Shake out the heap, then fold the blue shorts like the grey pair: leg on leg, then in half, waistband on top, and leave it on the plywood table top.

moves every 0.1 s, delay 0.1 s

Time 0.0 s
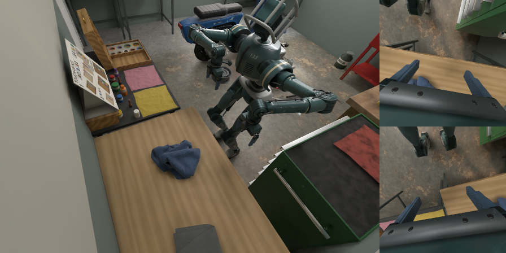C553 R547697484500600500541500409110e517653553 L583700388499600499540500408110e658642397

hold
B501502500
B504507500
B508514500
B511520500
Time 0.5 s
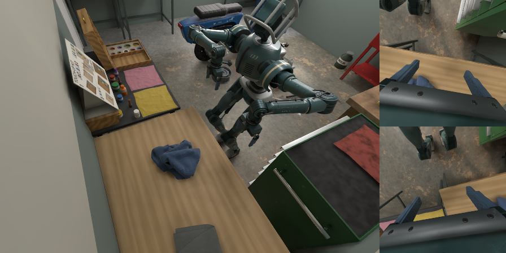C553 R547697482500600500541500409110e517653552 L582700386499600499540500408110e657642396

B514526500
B517530500
B519533500
B520535500
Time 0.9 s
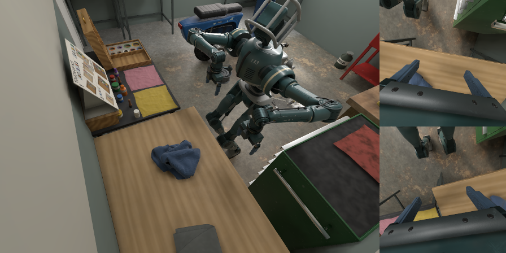C553 R546697469500600500541500409110e515653540 L581700373499600499540500408110e656642384

B519535500
B518533500
B517530500
B515526500
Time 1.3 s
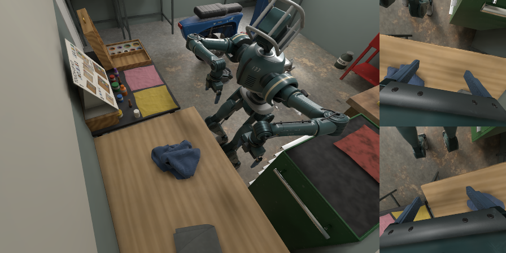C553 R544697453500600500541500409110e514653523 L580700356499600500540500408110e655642368

B512521500
B508515500
B504508500
hold
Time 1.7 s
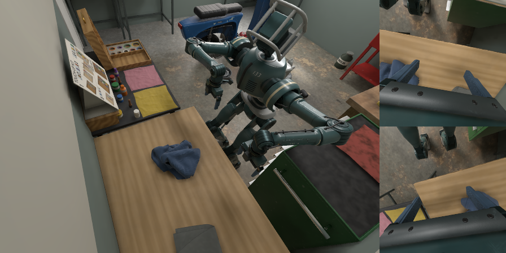C553 R543697443500600501541500409110e513653512 L579700347499600500540500408110e654642357

B500500500
B501501500
B501503500
B502504500
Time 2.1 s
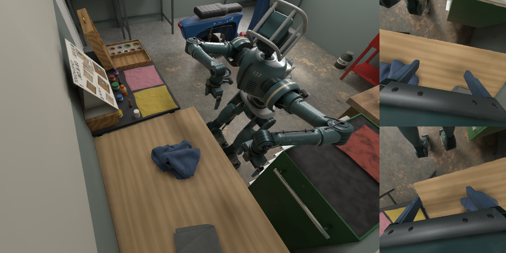C553 R543697443500600500541500409110e513653512 L579700347499600499540500408110e654642356

B502504500
B503505500
B503506500
B504506500
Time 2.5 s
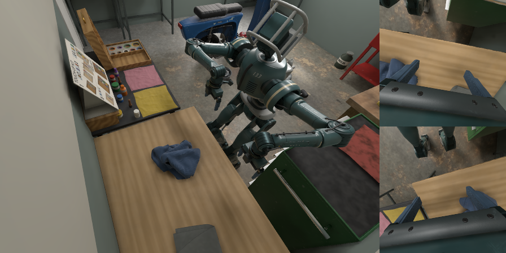C553 R543697441500600500541500409110e513653510 L578700344499600499540500408110e653642354

B504507500
B504507500
B504508500
B505508500
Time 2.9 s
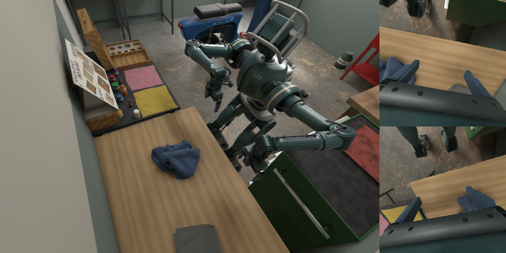C553 R543697437500600500541500409110e512653506 L578700341499600499540500408110e653642351

B505509500
B505509500
B505510500
B505510500
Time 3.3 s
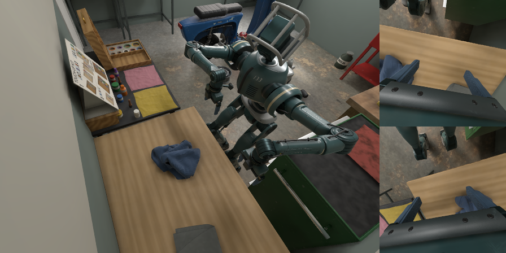C553 R543697433500600500541500409110e512653502 L578700337499600499540500408110e653642347

B505510501
B506509501
B506509500
B506510499
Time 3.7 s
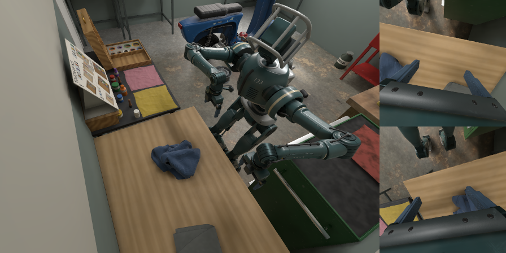C553 R542697428500600500541500409110e511653497 L578700332499600499540500408110e653642342

B505510500
B505509500
B505508500
B505508500
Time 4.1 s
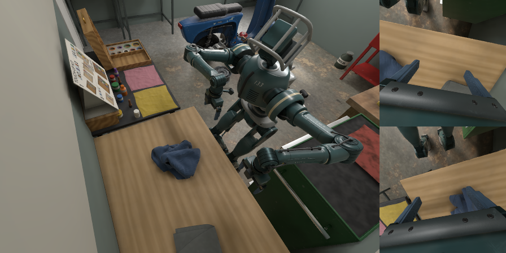C553 R542697424500600500541500409110e511653493 L577700327499600499540500408110e652642337

B504508500
B504508500
B503507500
B503506500
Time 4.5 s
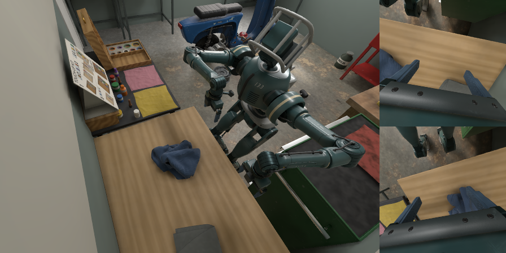C553 R541697420500600500541500409110e511653489 L577700324499600499540500408110e652642334

B503505500
B503504500
B502504500
B502503500
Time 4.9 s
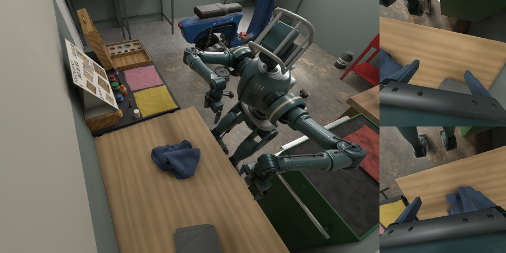C553 R541697418500600500541500409110e510653486 L576700321499600499540500408110e651642331

B501503500
hold
hold
hold
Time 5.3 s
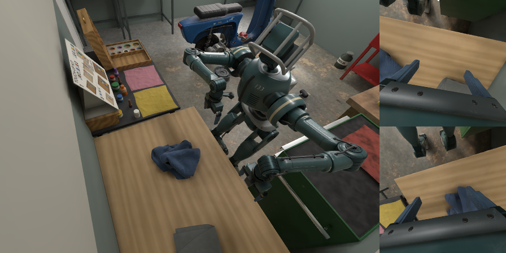C553 R541697416500600500541500409110e510653485 L576700320499600500540500408110e651642330

hold
hold
hold
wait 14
L488500505500500501500
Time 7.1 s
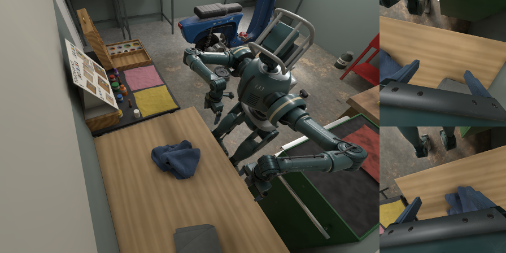C553 R541697417500600500541500409110e510653485 L576700320499600499540500408110e651642330

L474501510499500502500
L465501514499500502500
L461501516499500502500
L457501518499500503500
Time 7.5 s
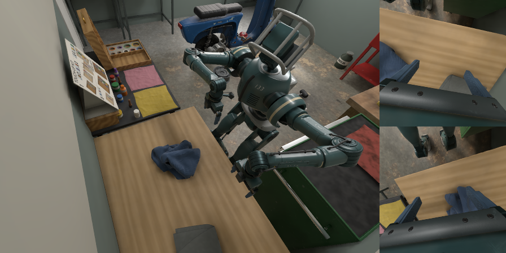C553 R541697417500600500541500409110e510653485 L565700325497600499540500408110e643635331

L454502519499500504500
L451501520498500504500
L448501521498500504500
L446501522498500504500e452496511
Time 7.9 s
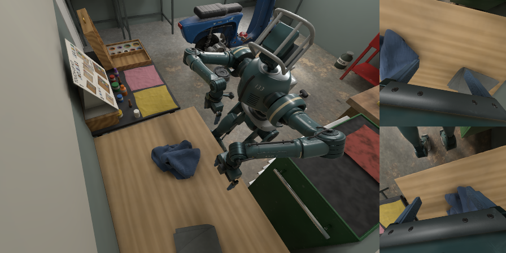C553 R541697417500600500541500409110e510653485 L546701333493600496540499408110e625627334

L446502522499500504500e455505509
L447502521499500504500e457512508
L448501520499500504500e458511512
L452501519498500504500e462513512
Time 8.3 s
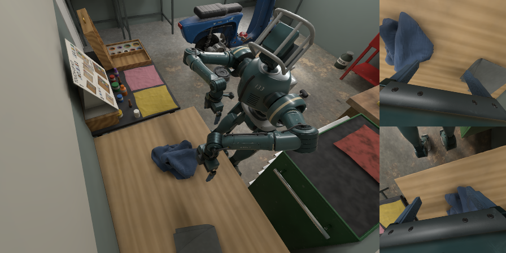C553 R541697417500600500541500409110e510653485 L523702342488599495540500408110e604628338

L457500518498500504500e467526504
L465501515499500503500e474541495
L479501507e485531495
Le496513497
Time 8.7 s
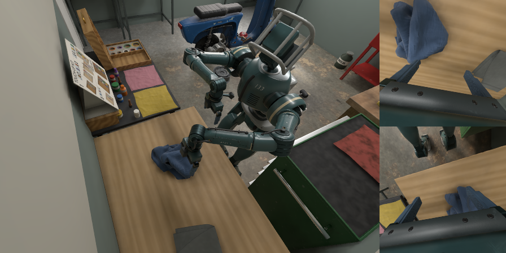C553 R541697417500600500541500409110e510653485 L507703349485599493540500408110e590639340

L499498500
L500499500500500501500
L500500500
hold
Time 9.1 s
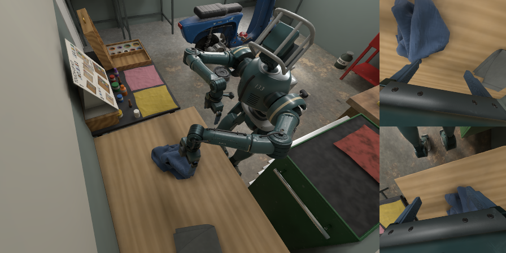C553 R541697417500600500541500409110e510653485 L506702349484598493540500408110e588642339

hold
hold
L500500498500499501500
L500499495500498502500
L500498491500497503500
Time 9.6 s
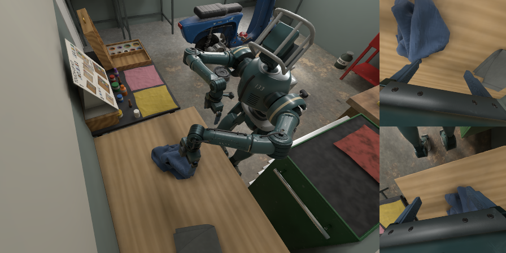C553 R541697417500600500541500409110e510653485 L506702349483598493541501409110e589642339

L501497487500496505500
L501496484501495506500e515497493
L502495481501494508500e516494493
L503495479501493509500e520495491
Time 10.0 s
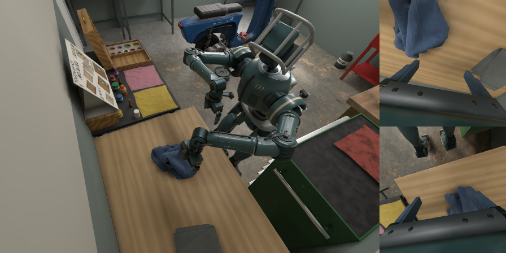C553 R541697417500600500541500409110e510653485 L506701344477597492545504411110e593642337

L504494476502492510500e524498489
L505493474503491512500e526498489
L506493472504491513500e529499489
L508492472505490514500e532500489
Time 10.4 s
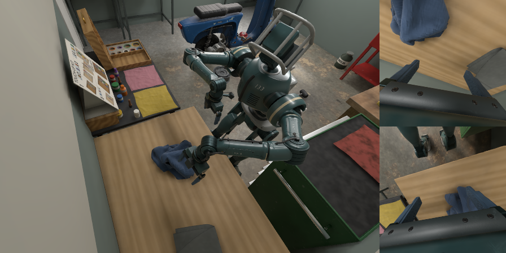C553 R541697417500600500541500409110e510653485 L508699334464593492554514417110e602640333

L510493472506489515500e535502489
L511492473506489517500e537504489
L513492474508488518500e540507490
L515492477510488519500e541511491
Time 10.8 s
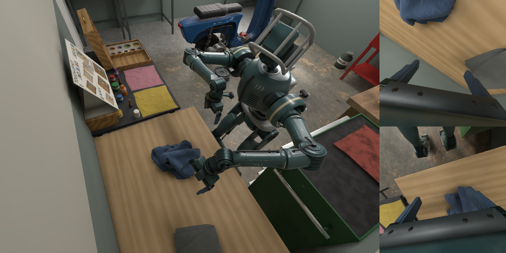C553 R541697417500600500541500409110e510653485 L512695322445583492561533428110e617641328

L517493480511489520500e543515493
L518494483512490521500e543518495
L520496487514490520500e543522497
L523500492514491519500e542527499
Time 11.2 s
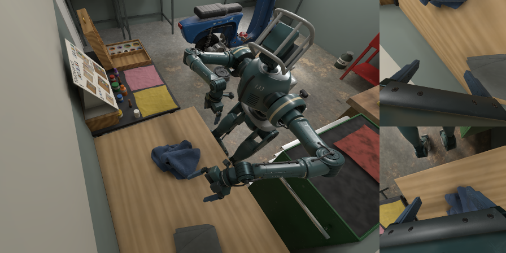C553 R541697417500600500541500409110e510654485 L519692313424565493558561445110e635647325

L526505497514493516500e542531502
L526512503514495513500e537538504
L525520511513498509500
Re500499500 L523528521512502504500e527547509
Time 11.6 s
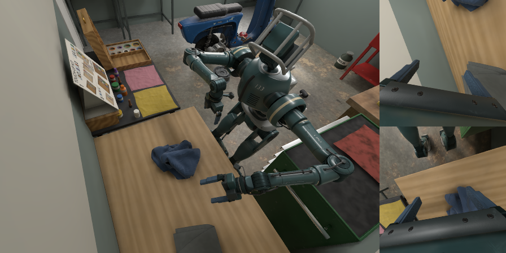C553 R541697417500600500541500409110e510653485 L529694311411546495545583466110e652660326

L517532529510506501500e519548510
L508530534507510499500e509549510
L502527533505511498500e499546509
L496521526503511498500e491540507
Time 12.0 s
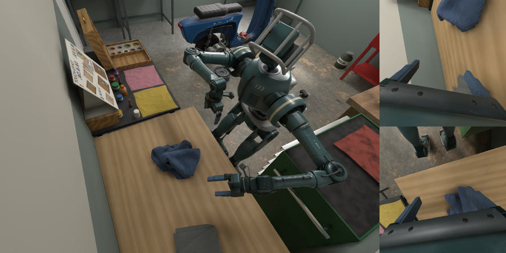C553 R541697417500600500541500409110e510653485 L537706322410543508540588476110e660681330

L491516516501510498500e484535505
L487511506500508497500e478531504
L484508498499506496500e474524502
L481506494498505496500e471518500
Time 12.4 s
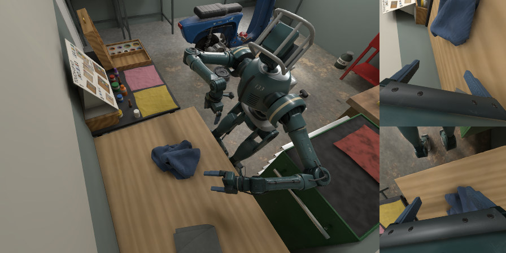C553 R541697417500600500541500409110e510653485 L533714330414545522539588472110e654696332

L501503500500500499500
hold
R500499499
hold
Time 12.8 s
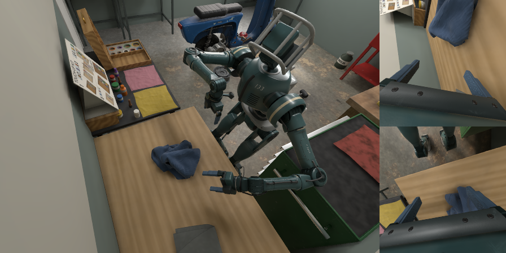C553 R541697417500600500541500409110e510653485 L533714330414547522540587471110e653697332

hold
R500499499 L500499499
R500495499e500495500 L500495499e500495500
R501488500e500488500 L500489499e500488500
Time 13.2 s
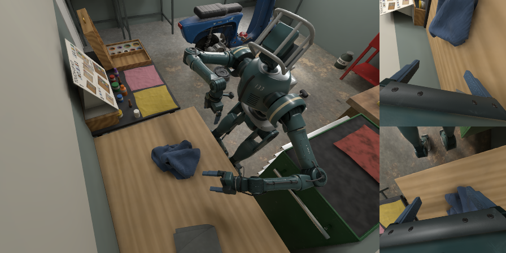C553 R541696417500600500541500409110e510653485 L533714330414547522540587471110e653697332

R501481500e500481500 L501481499e501481500
R500476500e500478500 L501476499e501478500
R500473500e500476500 L500473500e500476499
R500476500e500477500 L500475500e500477499
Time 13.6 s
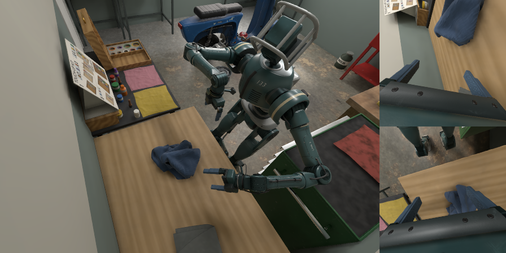C553 R541687417500600500541500409110e511646485 L533705329414547522540587471110e653690332

R500479500e500479500 L500478500e500478500
R500481500e500479500 L500480500e500479500
R500480500e500479500 L500480500e500480500
R500480500e500480500 L500480500e500480500
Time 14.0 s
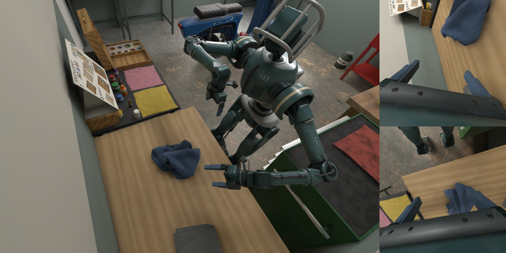C553 R541678417500600500541500409110e511637485 L533696330414547522540587471110e653680332

R500480500e500480500 L500480500e500480500
R500482500e500481500 L500482500e500480500
R500481500e500481500 L500481499e500481500
R500481500e500481500 L500481499e500481500
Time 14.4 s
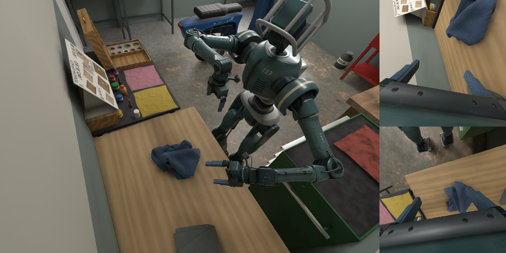C553 R541670417500600500541500409110e511628485 L533687330414547522540587471110e653672332

R500484500e499482500 L500484500e500483501
R500490500e499487500 L500490501e500487502
L500497500e500494501
hold
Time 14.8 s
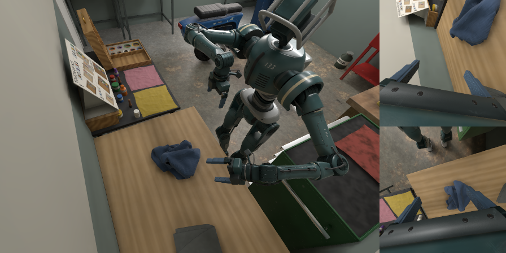C553 R541664417500600500541500409110e510621485 L533681330414547522540587471110e653665332

hold
hold
hold
L493504506497502498500
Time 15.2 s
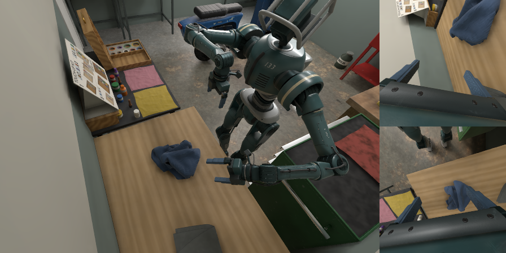C553 R541664417500600500541500409110e510621485 L533682329414547522540587471110e653665332

L486509512494504495500
L480511517491505493500
L479513518490506492500
L477514519489507491500
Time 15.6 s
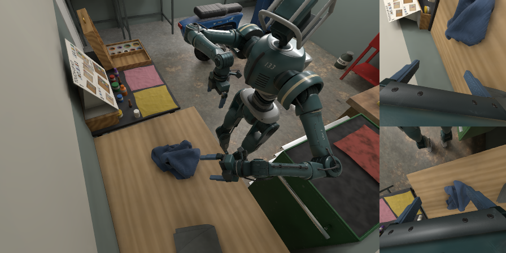C553 R541664417500600500541500409110e510621485 L527685335419555522545581461110e647666331

L476515520489507491500
L473516522488507490500
L472517523487508490500
L471517524486508489500
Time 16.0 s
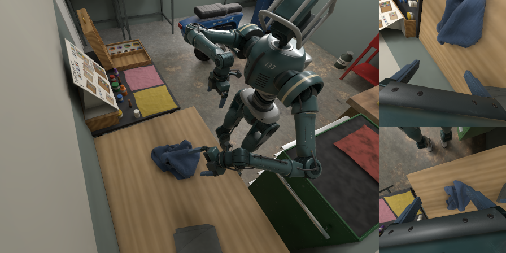C553 R541664417500600500541500409110e510621485 L516692343431569519550566444110e630671332

L472517523486508489500
L471517523486508489500
L471517523486508489500
L472516523486508490500
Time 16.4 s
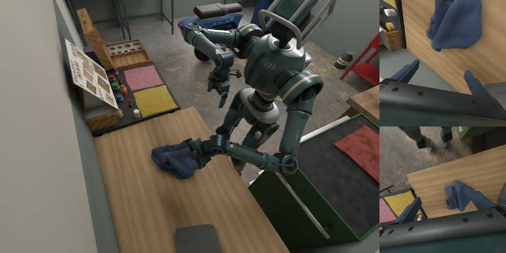C553 R541664417500600500541500409110e510621485 L503700353445583511552544427110e609673336

L473515522487508490500
L474515521488507490500
L474514520488507491500
L477512517488507492500
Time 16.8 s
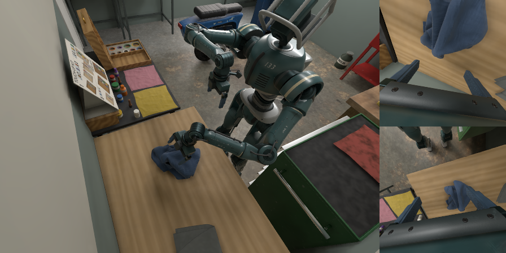C553 R541664417500600500541500409110e510621485 L492706362459591500548522415110e589671346

L478511516489506492500
L481510514491505493500
L483509513493504494500
L490505507495503497500
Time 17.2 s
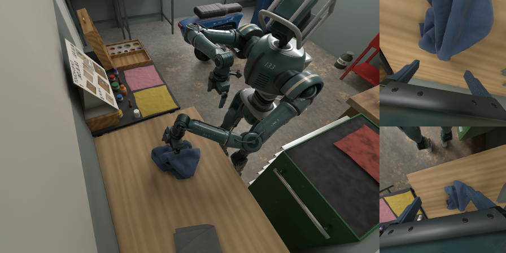C553 R541664417500600500541500409110e510621485 L483711369470595490541504409110e574667357

L497501503498501499500
R500500500 L500500499
hold
hold
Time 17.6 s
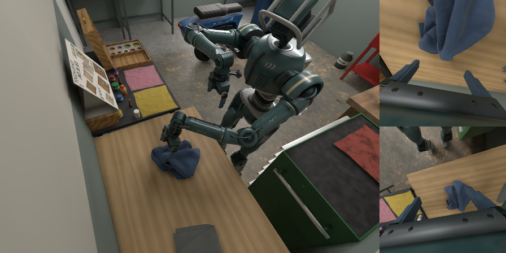C553 R541664417500600500541500409110e510621485 L481712370472595488540500408110e570665362

B501500500
B510500500
B525499500
B540499500
L497503499 B548499500
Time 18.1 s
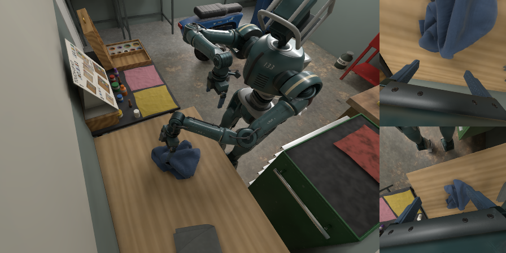C553 R538664415500600500541500409110e506621484 L478711369471595488540500408110e566665360

B547499500
B538499500
B522499500
hold
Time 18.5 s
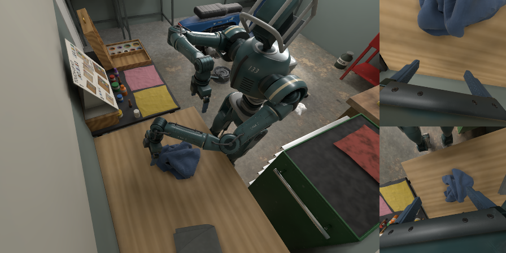C553 R519664408501600501541500409110e489621476 L459713361472595488540500408110e549665353

R503499501
hold
hold
hold
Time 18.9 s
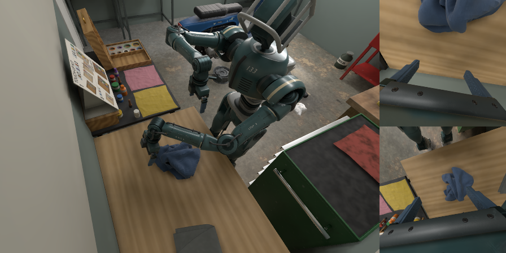C553 R519664407500600500541500409110e487621476 L458712361471595488540500408110e547665352

hold
hold
R496507500500504499460 L506497495500503502500
R491516500499508497460 L512494490501505505500
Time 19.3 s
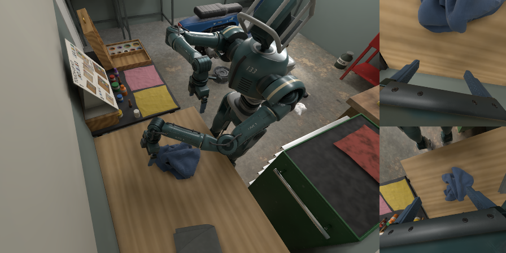C553 R518664407500600500541500409110e487621476 L458712361471595488540500408110e547665352

R488521499499511496460 L516491487501507507500
R487522499499511496500 L518490487501508507500
R486523500499512495500 L519489486501508507500
R485525500498513495500 L520489484501509508500
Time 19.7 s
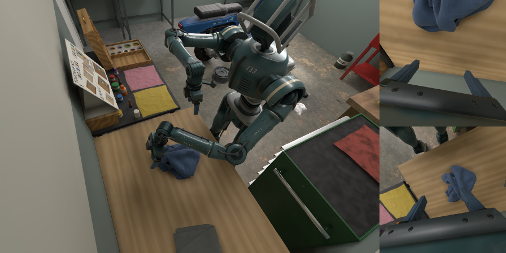C553 R514672407505600499528498404078e486626479 L464709356462592491531504405110e557668342

R484527499498514495500 L522488484501510509500
R483528499498515495500 L523487482501510509500
R482529499498516494500 L524487482501510509500
R482530499498516494500 L525486481501510510500
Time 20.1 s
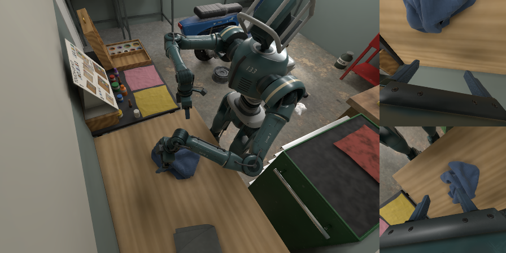C553 R507683406512599495507494400065e484634484 L473703349450586498517508402110e572670331

R481531499498517494500 L526485481501511510500
R481531498498517494500 L526485480501511510500
R480532498498517494500 L526485480501512510500
R480533499498517494500 L527485480502512510500
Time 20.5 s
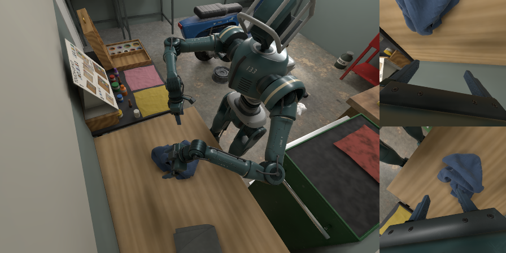C553 R499696406519597488482492402065e484643488 L484697341438578508500510400110e591668323

R480532499498517494500 L527485480502511511500
R479532499498517494500 L528485480501511511500
R480531498498517495500 L527484480501511510500
R481530498498516495500 L526485480501511510500
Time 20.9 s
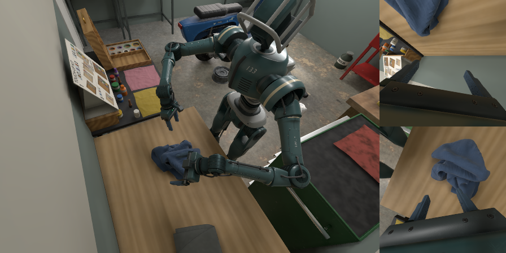C553 R490710405525595480457492410065e485652491 L496690333429567520482510402110e610661318

R481530498498516495500 L525485481501511510500
R481528498498515495500 L525486482501510510500
R482526499498514495500 L524486484501509509500
R483525499498514495500 L522487484501509508500
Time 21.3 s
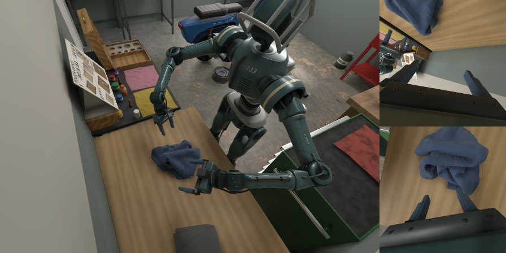C553 R482723404527592472437494423065e488659492 L507684325424556532465507406110e623654317

R485524498499513496500 L521488486501509508500
R486522498499512496500 L520489486501508508500e513485501
R487520499499511496500 L518490487500507507500e509484500
R488517499499509497500 L515491490500507506500
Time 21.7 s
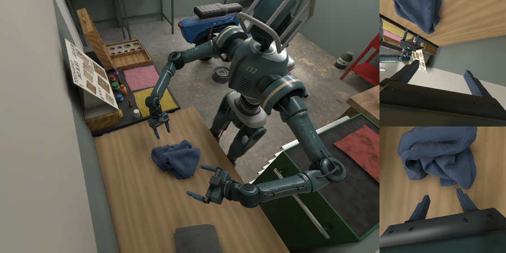C553 R475733403527590465423498436065e490665490 L516679318422547542454503411110e631647318

R493510500499505498500 L509494494
R497503500499502500500
L500500500500500501500
L500500501
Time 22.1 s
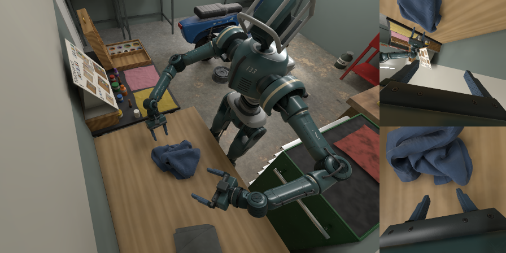C553 R472737403527588461418500443065e491667489 L521676315423543547448500415110e632644318

hold
hold
R507506492501499500487
R514512484502499501500
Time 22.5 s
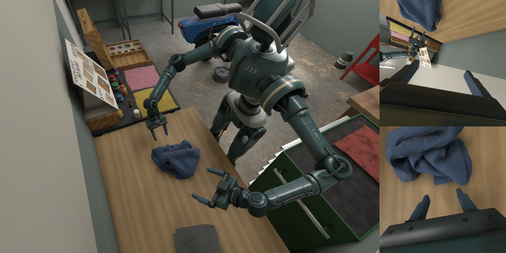C553 R472737403526588461418500443065e491667489 L521676316422542547448500415110e632644318

R518515479502499502500
R516514480502499502500
R511515486
R506516492
